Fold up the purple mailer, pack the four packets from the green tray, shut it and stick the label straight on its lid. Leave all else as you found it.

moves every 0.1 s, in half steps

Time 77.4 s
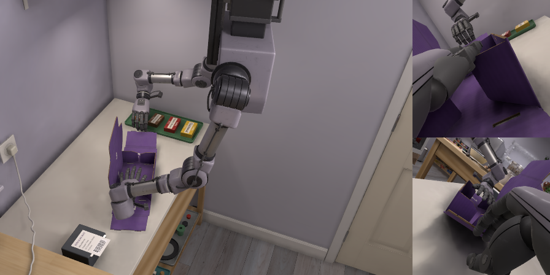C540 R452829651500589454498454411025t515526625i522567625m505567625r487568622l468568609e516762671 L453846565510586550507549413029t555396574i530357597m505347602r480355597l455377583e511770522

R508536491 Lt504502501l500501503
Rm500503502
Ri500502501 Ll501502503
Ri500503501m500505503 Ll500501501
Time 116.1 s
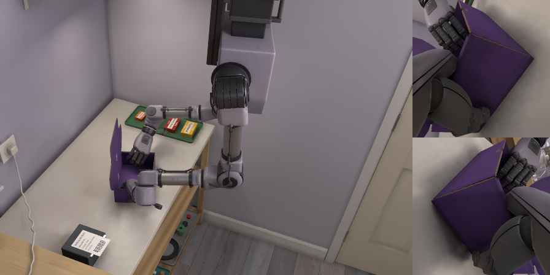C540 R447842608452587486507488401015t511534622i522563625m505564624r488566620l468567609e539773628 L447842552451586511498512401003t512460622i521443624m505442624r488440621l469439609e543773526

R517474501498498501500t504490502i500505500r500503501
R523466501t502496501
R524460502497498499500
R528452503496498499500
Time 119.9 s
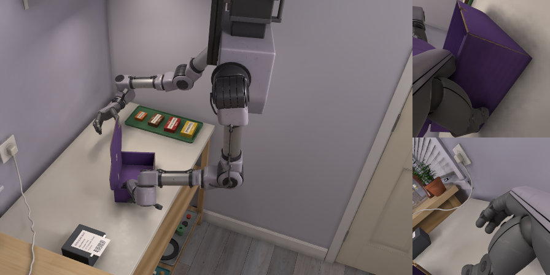C540 R414811626523537410403498474056t515511624i524582625m505583625r486582622l464583609e496758658 L447842551451586511498512401003t511460621i521443624m505441624r488440621l469438609e543773526

R513498477501502497500 L507528508t508471486i499518493m500507497l500502500
R516500467501504497500 L506530506
R514498472 L507532508t508472487i499517493
R522498484
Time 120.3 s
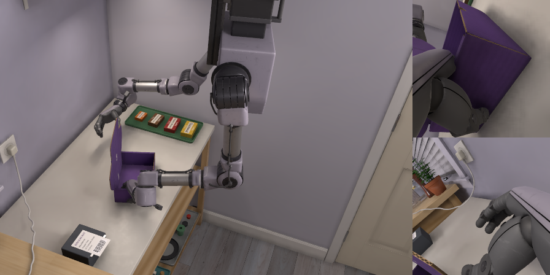C540 R417810620522537410403500476056t515511624i524582625m505583625r486582622l464583609e503763655 L447842552450586512498513401003t511460622i521443625m505441624r488440621l469438609e542773526

R531498498 L506532506499500496500
R538500506
R538500506
R537500502
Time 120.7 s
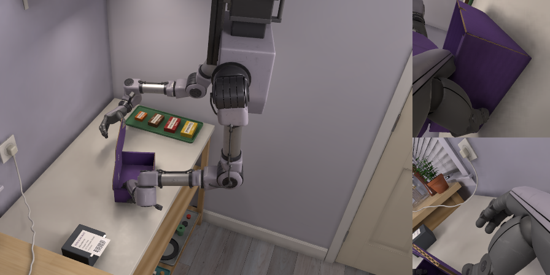C540 R423810619522537410403500476055t515513624i524582625m505583625r486582622l464583609e511766656 L447842552450586512499513401003t511461622i521443624m505442624r488440621l469439609e542773526

R539498497
R541498490499500498500t500498501
R543500483t500497501 Lt508472486m500506497
R539500472497500499500t500495501
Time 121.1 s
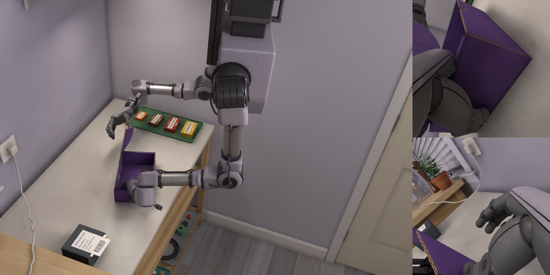C540 R431810617522537410403500477053t514515624i524582625m505583625r486582622l464583609e521769655 L447842552450586512499513401003t511461622i521443624m505442624r488440621l469439609e542773526

R535498461495500497500t501500500i500498500m500499500r500498500l500498500
R526496453493500498500t501503500i500495501m500495501r500495500l501495500
R518494452491500499500t501505500i499493501m500494501r501494500l501494500
R508494455491500499500t501507500i499492500m500492500r501492500l502492500
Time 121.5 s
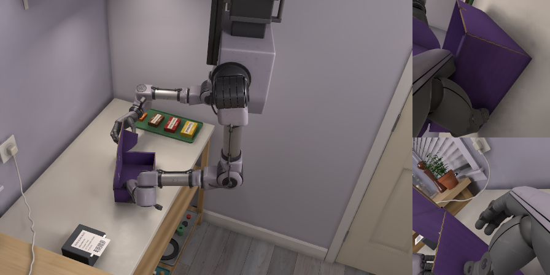C540 R436809608522533408403500476046t514517624i523578626m505579626r486578622l465578609e526771650 L447842552450586512499513401003t511461622i521443624m505442624r488440621l469439609e542773526

R501494460492500496500t501504500r500495500l501495500 L508530506
R495496468492500496500t501504500i499494500m500494500r500495500l501495500
R497496472493500498500t501499500i500499500m500495500r500495500l501495500
R497498480493500498500i500501500m500495500r500495500l501495500
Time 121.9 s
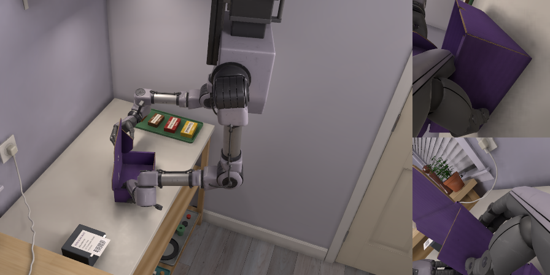C540 R436808600523527407403501476036t514520624i523571626m505571626r487571622l467571609e525772645 L447842552450586512499513401003t511461622i521443624m505442623r488441621l469439609e543773526

R497500484493502498500m500494500r500495500l501495500
R497500491t501510498i500494499m500499499r500495500l501496500
R496500495
R495500497500500500500m500502500r500499500
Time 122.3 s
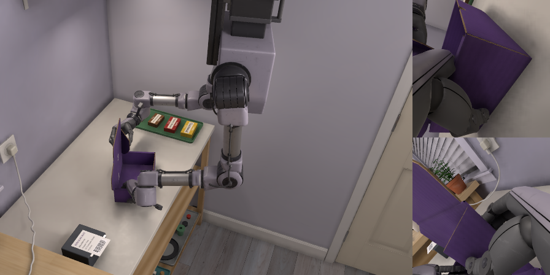C540 R434807598523524406403500477031t514523624i522568625m505569625r488566622l468566609e524772643 L447842552450586512499513401003t511461622i521443624m505442623r488441621l469439609e542773526

R496500499t501507500i500497500m500499500r500498499l500499500
R496500499t501506500i500496500m500498500r500497499
R496502499t501508499i500495499m500496499r500499500l500498500
R496502499t501510498i500493499m500496499l501497500
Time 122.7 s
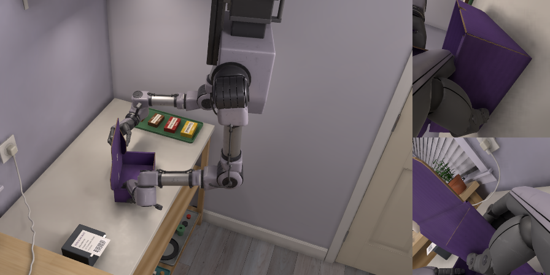C540 R433807597523524406403500477025t515527624i522566625m505568625r488564621l468565609e523771642 L447842552450586512499513401003t511461622i521443624m505442623r488441621l469439609e542773526

R496500499t501510498i500494499m500496500r500499500
Rt500510498i500494499m500496500l501497500
Rt500509497i500493498m500496499
Rt500510497i499493498m500496499r500499500l501497500
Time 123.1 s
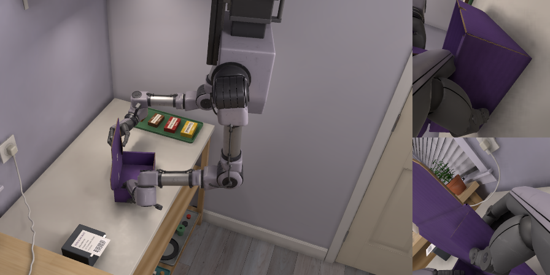C540 R432807596523524406403500477012t515535623i522560624m505562624r488563621l469561609e522771642 L447842552450586512499513401003t511461622i521443624m505442624r488441621l469439609e542773527

Rt501509497i499492498m500496499r500499500
Rt501505499i500494499m500498500
Ri500496499l500499500 Lt508473488i499515494m500505498r500502500l500502499
R499500504t500501500i500499500m500501500l500501500 Lt507475489i499514494
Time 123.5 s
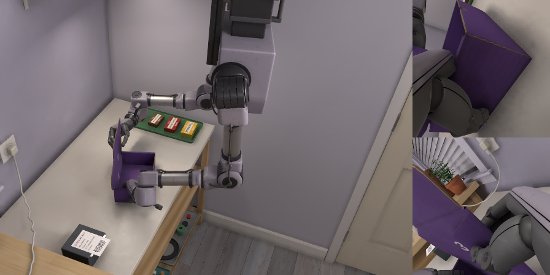C540 R432807596523524406403500477007t515537622i521558624m505559624r488562621l469559609e522771642 L447842552450586512499513401003t511461622i521443624m505442624r488440621l469439609e542773527

R497500503t500500499i500501500r500501500 Lt507476489
R495500504503500501500i500502500m500502500l500502500 Lt507476490i499513495l500501500
R497500503t500500499m500502500r500502500l500502500 Lt507477490m500504498r500503499
R497500503t500500499i500501500m500502500r500502500l500502500
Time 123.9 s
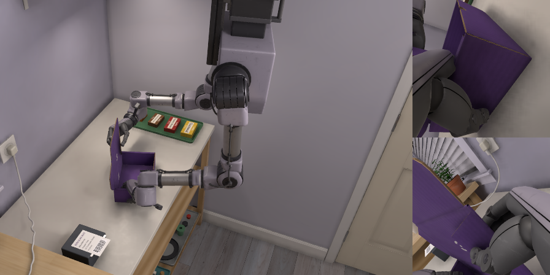C540 R431807596522525406403500477011t514534622i522560624m505561624r488563621l469561609e521771642 L447842552450586512499513401003t511461622i521443624m505442624r488440621l469438609e542773527

R497502505502500499500t500501500i500500499
R501502508504500501500t500498500i500504499m500504500r500504500l499504500
R504500513504500501500t500491501i501510500m500509501r499508500l498508500 Lt507478491m500504499
R508500516504500501500t501483502i502517501m500513501r499511500l498512500
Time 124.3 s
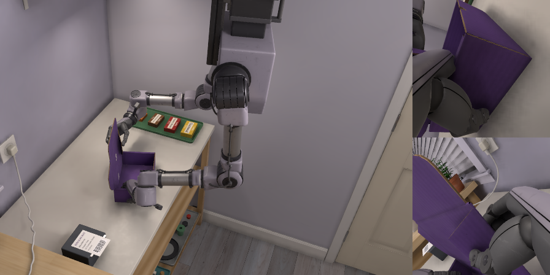C540 R431807597522527406403500477020t514530622i522565624m505566624r487568621l468565610e521771642 L447842552450586512499513401003t511461622i521443624m505442624r488441621l469438609e542773527

R508500516504500501500t501480501m500512501r499510500l498511500
R510500516504500501500t501483501i501507501l498510500
R510500516504500501500t501492501i500499501m500501501r500500501l499503500 Lt505483494i499509497m500503499r500502500
R507500521504500501500t501494500i500501500m500502500r500502500l499503500 L508528504t502494498i500503499m500501499r500501500l500501500
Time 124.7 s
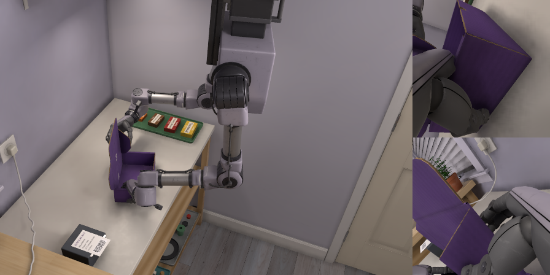C540 R432807600522530407403500477053t515509624i523578625m505577625r486578622l465578610e523771644 L447842552450586512499513401003t511461622i521444624m505442624r488441621l469438609e542773527

R504500526504500501500t501494499i500505500m500505500r500505500l499505500 L508524504t500501500i500499500m500499500r500499500l500499500
R501498529t500498500 L508522504
R501498527503500501500t499503500 L509518501i500498501r500498500l500498500
R501498527t499506500 L509514501t500499499i500496501m500498500r500498500l500498500
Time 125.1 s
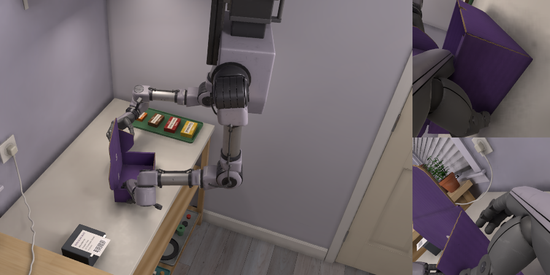C540 R433807606522532408403500477061t516506624i524582625m505582625r486582622l465582610e524771648 L447843552451586512499513401007t511465623i521445623m505441624r488440621l469438609e542773527

R501498529503500501500t499505500 L509510501t500501499i501494501m500496500r500496500l499497500
R498498537504500501500t500503500 L509508501t502507500i501488502m500492501r499493500l499494500
R494498544504500501500 L508504499t504511501i502483502m500491501r499492500l498493500
R487496555504500501500 L506502500t504510502i502482502
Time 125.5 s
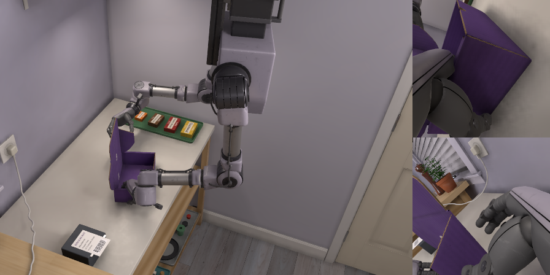C540 R432806613522535409403500477056t515511624i524582625m505582625r486582622l464583610e523770653 L448843552452587511499512401021t513471623i522436624m505433624r487433621l467432609e542773527

R484494560508496504500t500502500i500498500m500499500r500498500l500499500 L504498501i501485502
R494494544515486525500t500506500i499495500m500495500r500495500l501496500 L505492503t501502501i501491501
R510496522522476545500t500509500i499491500m500492500r501492500l501493500 L508486499i500501500
R525502504527470554500t500511500i499490500m500489500r501490500l502491500 L510484499502500499500i499507500m500499501
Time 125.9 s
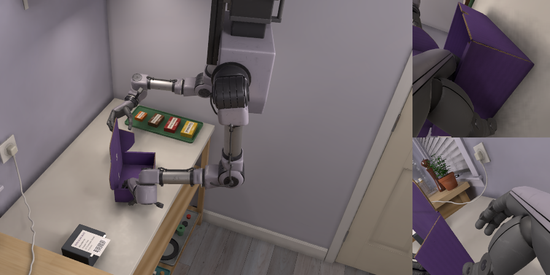C540 R431805622523547415406487468047t515516624i523577625m505577625r486578622l465579610e520768660 L449841553452587511499512401035t515477624i523422626m505430625r487430621l467429609e544773527

R530502501527468556500t500503500i500499500m500499500r500495500l501494500 L510484499
R534504501527468556500t501512498i500495499m500498499r500495500l501495500 L509484501502502499500i500505500r500499500
R538506500530468557500t500499500i500498500m500498500r500499500l500500499 L511482501
R545510495530470557500t500502500i500496500m500496500r500498500l500498500 L512480498
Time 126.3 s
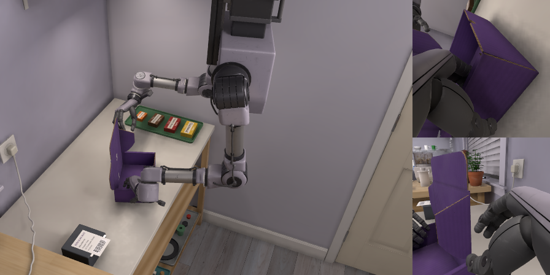C540 R438807623516572432427462443031t516526623i523571625m505573625r487571622l467572609e525768660 L451837553452587513498513401032t515477624i523429626m505429626r487429621l467429609e547772527

R548512492530470557500i500501501m500501501 L512480498503500501500
R554516490530470557500t501513498i500495499m500499500 L513476500503502501500
R557520487532472557500t500499500i500499500 L515474501
R561524481532472557500t500501500i500497500 L517470501502502499500
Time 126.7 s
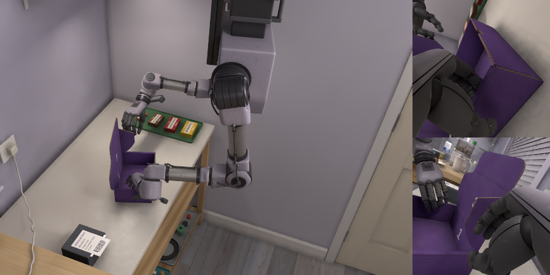C540 R447811622495587452459454421024t516530623i522568625m505571625r487570622l467571610e537770658 L454832552452586514497514401032t515477624i523430626m505429626r487429621l467429609e550772526

R561528475533472554500t499494501i500501500m500499500 L519472500
R561534467537472553500i500501500m500499500 L516470497503500501500
R556540460539472552500 L515470499
R541546446539474548500 L516470499502502499500
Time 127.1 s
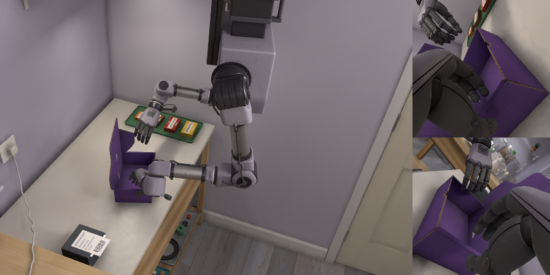C540 R459817616468590471492467406030t515524624i522569625m505570625r487570622l467571610e552772645 L457826552452586515497516401032t515477624i523430626m505429626r487429621l467429609e555771526

R520550440538476538500 L515470499506500498500t500502500i500498500m500499500r500499500l500498500
R492554458526486521500 L507460489520496491500t500505500i500495500m500495500r500495500l499495500
R475560483515496508500t500501500i500499500m500499500r500498500l500498500 L499448485536494482500t500508500i501492500m500492500r499492500l498492500
R466562499507502502500t500504500i500496500m500496500r500495500l501495500 L494444483543494477500t500510500i501490500m500490500r499490500l498492500
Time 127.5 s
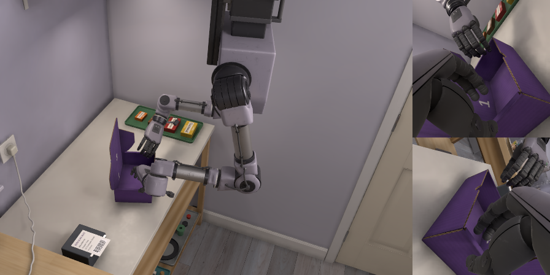C540 R459829609454587484506486401030t515524624i522569625m505569625r487569622l467570610e553772627 L459817551457587526500528404041t515481624i523425626m505425626r487425621l466424609e556770516

R466560499504502501500m500496500 L489446480546494474500t500511500i501489500m500489500r499489500l498490500
R478542499t500504500i500496500m500496500r500495500l501495500 L484452478546494474500t500512500i501489500m500489500r499489500l498490500
R489520499502502499500t500503500i500496500m500496500r500495500l501494500 L482456477547494476500t500512500i501489500m500489500r499489500l498492499
R496512499t500503500i500496500m500496500r500495500l501494500 L477458476546496474500t500512500i501489500m500489500r499489500l499493498
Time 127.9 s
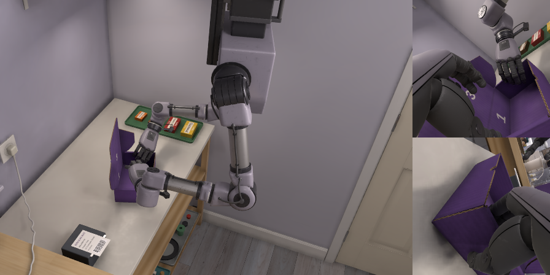C540 R453837609454588487505488401020t515529624i522564625m505564625r488563622l468564610e547772627 L457807548471581551512556418069t515495624i524411626m505411626r485411621l463411609e550766495

R496512499t500503500i500496500m500496500r500495500l501494500 L472460474546498474500i501492500m500492500r499492500l499493497
R492510501t500503500i500496500m500495500r500495500l501494500 L462466475544502473500t500505500l499493497
R492510503t500503500i500496500m500495500r500495500l501494500 L456470477543504471500l499494498
R494512502t500504500i500496500m500495500r500495500l501497499 L449474481542506469500
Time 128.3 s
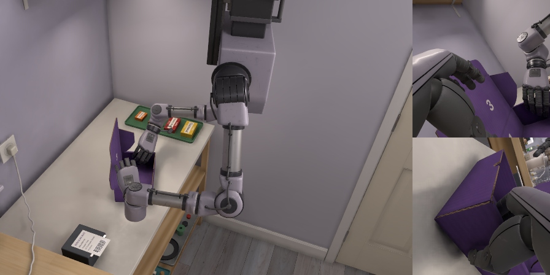C540 R452840608454588487505488401012t515532624i522559625m505558625r488557622l470557610e545773627 L451799544486566574525575438085t515504624i525403626m505403626r485403621l462408608e537764485

R496512499502500499500t500499500i500496500m500495500r500495500l500499499 L445478487539508466500
R496514499i500495500m500495500r500499500 L442480492533512466500
R496516499i500495500m500495500 L439482500528514463500
R496516501i500495500m500500499 L438484510523516461500
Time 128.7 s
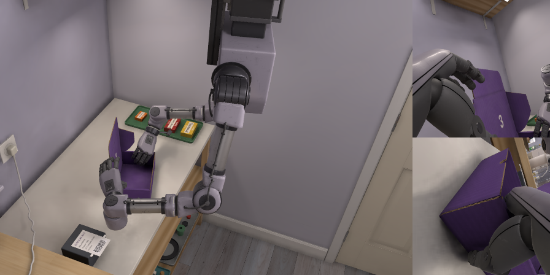C540 R451842608454588488505489401008t515530624i521554625m505553626r489554622l470556609e543773627 L440794542506546588541580455086t515504624i525403626m505403626r485403621l462405607e519764490

R499518503t501512497i500497498m500498498r500498499 L445488518516516461500
R499520503t502522493i499492496m500495497r500497499 L463492515508512474500
Rt503530488i499488493m500493497r500496498l500499500
Ri499487494r500497499
